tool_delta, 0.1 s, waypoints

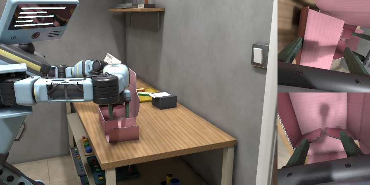R -101 487 1344, 2 100 0, 94 -2 34, 68. L -150 459 1543, 34 74 -58, 21 -66 -72, 92. Base. Camera 572, 0 27 96, 100 2 0

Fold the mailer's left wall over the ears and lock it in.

R499500511501500500501 L499489518506502500485 B500500500
